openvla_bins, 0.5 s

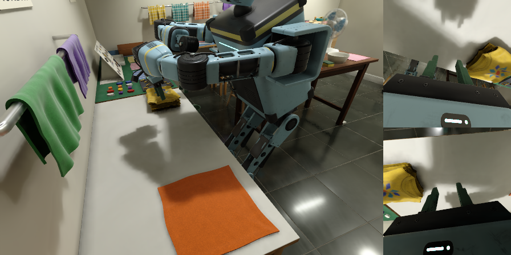R -40 -194 989, -13 87 47, 49 47 -73, 44. L -147 -154 941, 25 74 63, -48 -47 74, 44. Base. Camera 1349, -5 -82 -56

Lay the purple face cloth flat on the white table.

125 124 124 137 107 122 101 123 132 112 137 108 121 101 128 128 128
